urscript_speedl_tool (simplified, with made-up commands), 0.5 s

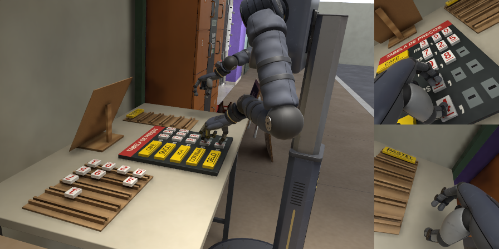R 95 365 1590, -20 97 -14, -85 -10 52, 43, tips 15 18 125, 24 75 126, 6 76 125, -10 40 66, -22 39 59. L 133 449 1163, -1 97 24, 95 8 -29, 41, tips 15 -20 123, 24 -75 125, 7 -76 126, -10 -41 64, -22 -40 58. Base. Camera 1344, 2 32 95, 100 -6 0

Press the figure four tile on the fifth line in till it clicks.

right: speedl(in_tool([0.000, 0.000, 0.000, 0.00, 0.00, 0.00]), a=5)
right: rq_move(142)
right: set_thumb([0.000, 0.000, 0.000])
right: set_index([0.000, 0.000, 0.000])
right: set_middle([0.000, 0.000, 0.000])
right: set_ring([0.000, 0.000, 0.000])
right: set_little([0.000, 0.000, 0.000])
left: speedl(in_tool([0.000, -0.017, -0.066, 0.00, 0.00, -0.06]), a=5)
left: rq_move(139)
left: set_thumb([0.000, 0.002, 0.003])
left: set_index([0.000, 0.000, 0.000])
left: set_middle([0.000, 0.000, 0.000])
left: set_ring([0.000, 0.001, 0.002])
left: set_little([0.002, 0.001, 0.003])
set_base([0.000, 0.000, 0.000])
